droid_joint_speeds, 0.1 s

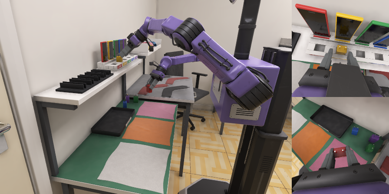R joints 153 85 22 120 91 50 -32, 508 -288 887, 47 47 -75, 70 -71 0, 35. L joints 131 -8 69 58 -58 -82 88, 626 -103 1124, 71 -2 -71, -3 -100 0, 48. Torso joints 646. Base. Camera 310 873 1254, 18 -92 -35, -98 -19 2

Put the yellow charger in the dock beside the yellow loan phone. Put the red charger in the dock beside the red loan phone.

[-0.03, -0.07, 0.02, -0.01, 0.06, -0.05, 0.02, 1.00, 0.33, 0.69, 0.02, 1.00, -0.02, 0.12, 0.03, 0.49, 0.000, 0.000, 0.000, 0.00]
